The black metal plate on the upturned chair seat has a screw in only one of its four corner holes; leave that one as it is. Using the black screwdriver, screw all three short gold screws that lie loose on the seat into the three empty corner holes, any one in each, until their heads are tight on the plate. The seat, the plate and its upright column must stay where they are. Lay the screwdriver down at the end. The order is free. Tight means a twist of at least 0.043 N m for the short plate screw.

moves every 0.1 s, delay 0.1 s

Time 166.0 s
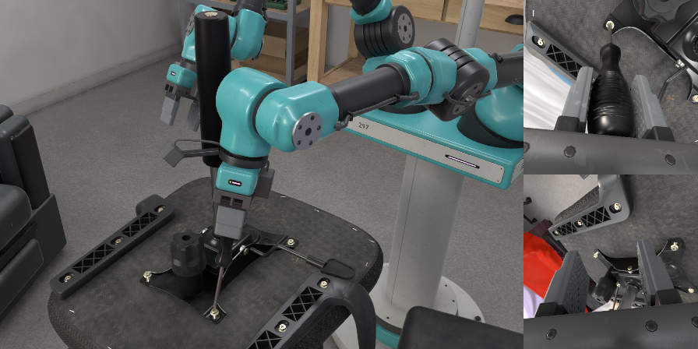C532 R460618494467588465573547549048 L491619411481597485523519596034

L501496501499505499500
L501496501504478503500
L500497501508457506500
L500499500510449508500
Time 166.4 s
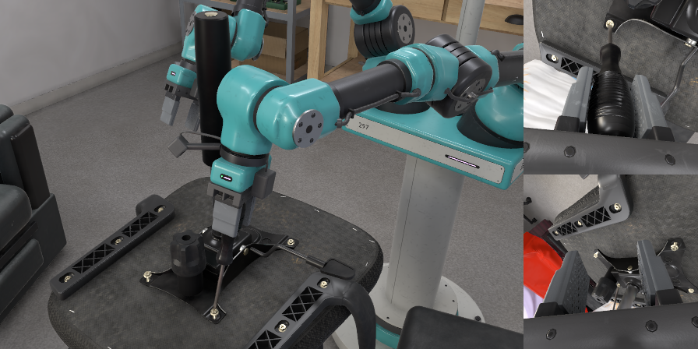C532 R460618494467588465573547549048 L491618412481597485533520592034

L499499501510448508500
L500499500510448508500
L499499500510448508500
L500499499510448508500
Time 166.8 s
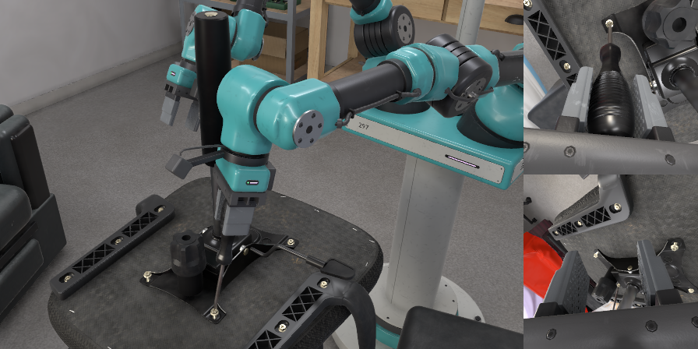C532 R460618494467588465573547549048 L491618412481597486457505590034

L499500500510448507500
L500499500510448507500
L499500500510448508500
L500500500510448508500
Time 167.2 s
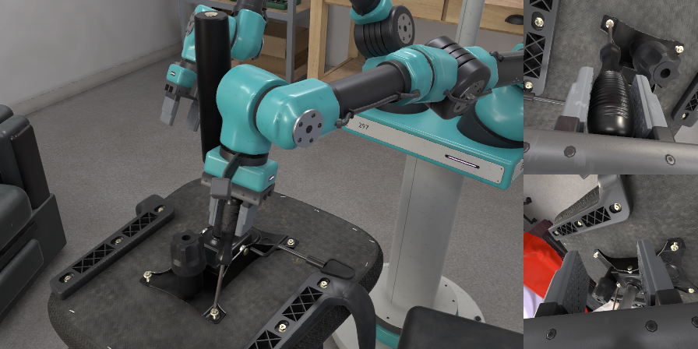C532 R460618494467588465573547549048 L491618412481597486407486534034

L500500500510447508500
L500499499510448508500
L500499500510448507500
L500500500510448507500
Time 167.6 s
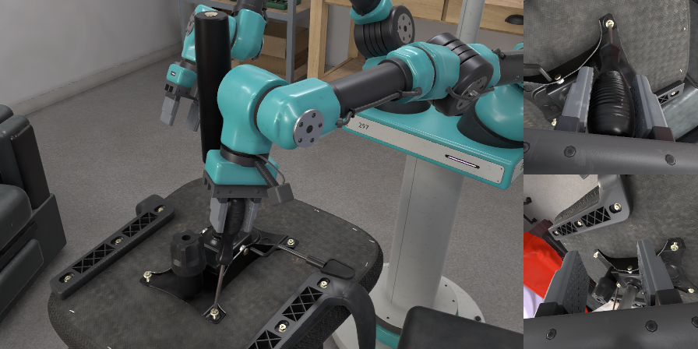C532 R460618494467588465573547549048 L491618411480597485414475456034

L500499500510449508500
L500500499510448508500
L500500499510447508500
L500500500510448508500
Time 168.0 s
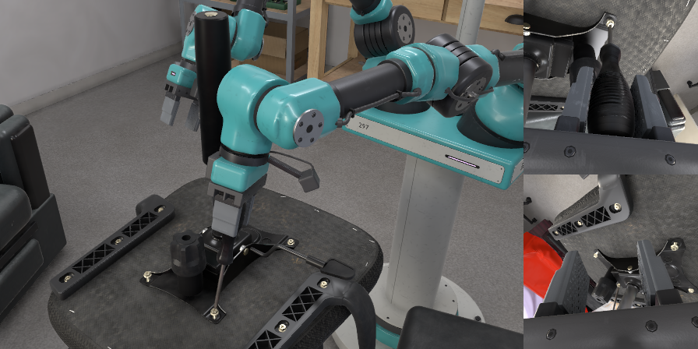C532 R460618494467588465573547549048 L491618411480597485474480406034

L500500500509457507500
L500504499505477503500
L499506499501493501500
L499504500500499500500
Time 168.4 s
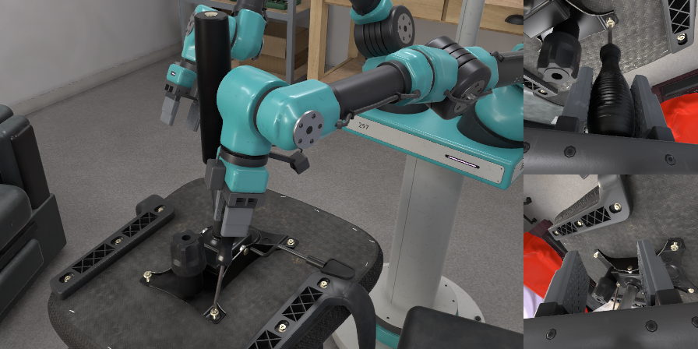C532 R460618494467588465573547549048 L491618411480597485533492406034

L500502500
hold
hold
L500502500496522497500
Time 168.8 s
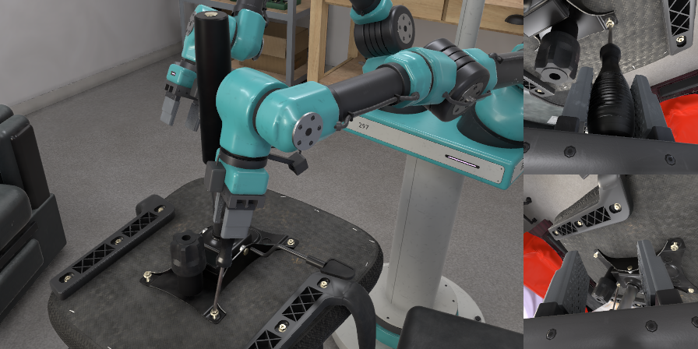C532 R460618494467588465573547549048 L490619411480597485534492406034

L500502500492544493500
L499503501490551492500
L499503501490552492500
L500503501490553492500
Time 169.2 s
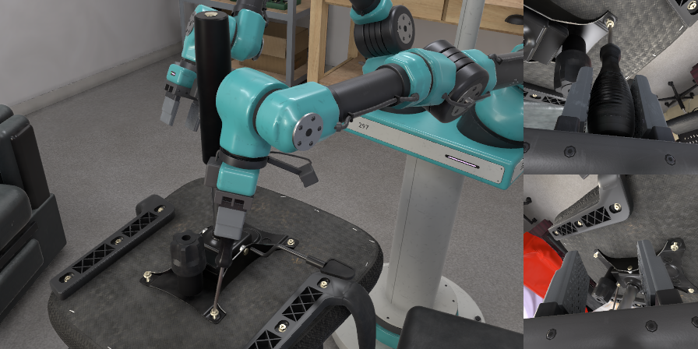C532 R460618494467588465573547549048 L490619411480597485484481403034

L500503501490553492500
L500503500490554492500
L500503500490552492500
L500503500490552492500
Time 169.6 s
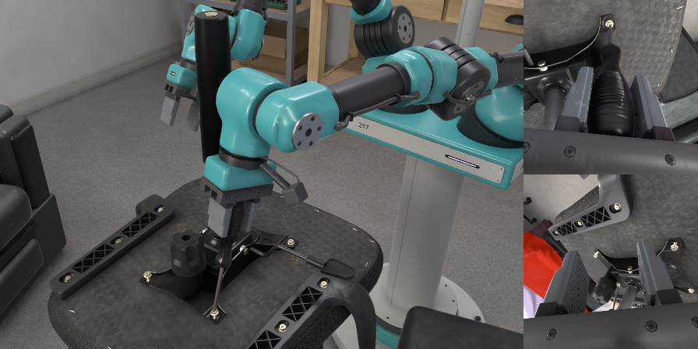C532 R460618494467588465573547549048 L490619411480597485418475448034

L500503500490553492500
L500503500490553492500
L500503500490553492500
L500503500490553492500
